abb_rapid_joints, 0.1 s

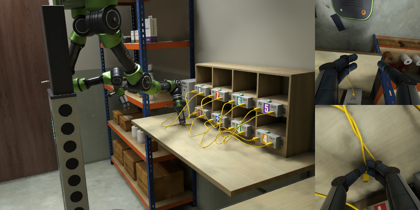R joints -30 30 54 -29 -107 -35, 579 -14 879, 20 -1 -98, 40 91 7, 0, tips 0 -10 146, 12 6 147, -12 5 146. L joints -28 -35 137 -43 -107 -67, 279 215 976, 25 0 -97, -1 100 -1, 46, tips 0 32 145, 12 -31 147, -12 -31 147. Torso joints 746. Base. Camera -235 -1491 1402, 39 89 -23, 91 -41 -5
T_ROB_R: MoveAbsJ [-29.5,29.7,53.6,-29.0,-106.8,-35.2], vmax, fine, tool0;
T_ROB_R: g_MoveTo 0.0;
T_ROB_R: Set_thumb [0.0,-9.9,145.8];
T_ROB_R: Set_index [11.5,5.9,146.9];
T_ROB_R: Set_middle [-11.5,5.5,146.0];
T_ROB_L: MoveAbsJ [-28.3,-34.5,136.6,-43.1,-106.7,-67.2], vmax, fine, tool0;
T_ROB_L: g_MoveTo 46.0;
T_ROB_L: Set_thumb [0.0,32.0,145.2];
T_ROB_L: Set_index [11.5,-31.0,146.6];
T_ROB_L: Set_middle [-11.5,-31.3,146.6];
Set_torso [746.4];
Set_base [0.0,0.0,0.0];

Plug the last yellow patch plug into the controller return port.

T_ROB_R: MoveAbsJ [-29.5,29.7,53.2,-29.0,-106.6,-35.0], vmax, fine, tool0;
T_ROB_R: g_MoveTo 0.4;
T_ROB_R: Set_thumb [0.0,-2.4,142.7];
T_ROB_R: Set_index [11.5,0.3,144.6];
T_ROB_R: Set_middle [-11.5,1.7,144.7];
T_ROB_L: MoveAbsJ [-28.2,-34.5,136.6,-43.1,-106.7,-67.2], vmax, fine, tool0;
T_ROB_L: g_MoveTo 46.1;
T_ROB_L: Set_thumb [0.0,31.4,145.2];
T_ROB_L: Set_index [11.5,-31.0,146.5];
T_ROB_L: Set_middle [-11.5,-32.2,146.5];
